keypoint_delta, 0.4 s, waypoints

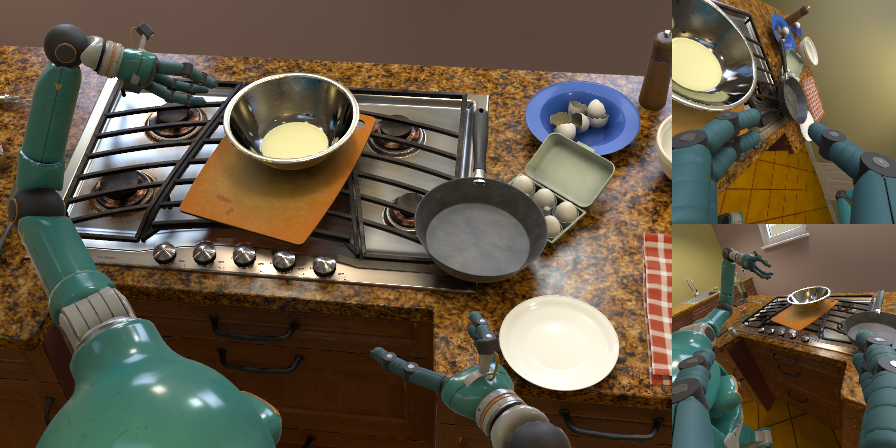R 64 1092 791, -47 23 85, 88 19 43, 126, tips 0 -75 146, 12 74 147, -12 74 147. L -291 1107 1349, 88 47 5, 44 -77 -46, 44, tips 0 31 146, 12 -30 147, -12 -30 147. Camera 1438, -4 73 68, 100 6 0

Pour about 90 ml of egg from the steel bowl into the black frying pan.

R500500500 L490553574498510517480523487t500500500i500500500m500500500
